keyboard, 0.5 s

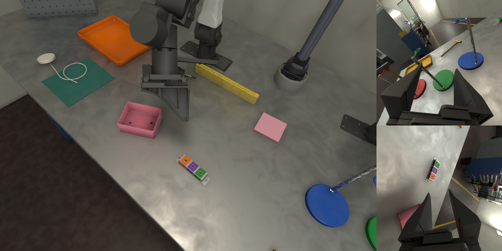R 19 414 307, 4 69 -73, 6 -73 -68, 43. L 519 400 148, -73 17 -66, -42 65 64, 75. Camera 1333, 5 83 56, 100 -7 0

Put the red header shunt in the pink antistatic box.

R> d16 f17 s46 i8 e7 l17 x8
